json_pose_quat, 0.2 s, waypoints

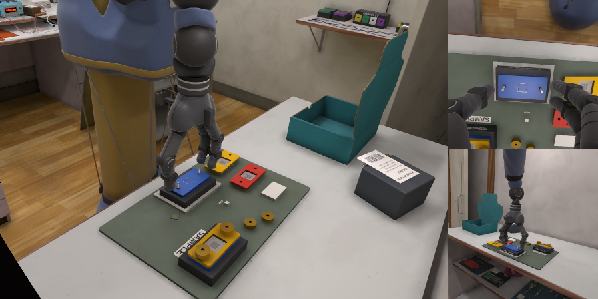R 526 -575 65, -1 0 -100, 15 99 -1, 98, tips 0 -61 176, 15 59 179, -15 59 178. Base. Camera 844 -1120 498, -35 78 -52, 89 44 8
{"arm": {"position": [0.526, -0.575, 0.065], "rotation": [0.003, -0.076, -0.997, 0.002], "gripper": 0.098, "thumb": [0.000, -0.061, 0.176], "index": [0.015, 0.059, 0.179], "middle": [-0.015, 0.059, 0.178]}, "base": [0.000, 0.000, 0.000]}

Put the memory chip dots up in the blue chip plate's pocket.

{"arm": {"position": [0.526, -0.575, 0.068], "gripper": 0.080, "thumb": [0.000, -0.050, 0.176], "index": [0.015, 0.050, 0.178], "middle": [-0.015, 0.050, 0.178]}}
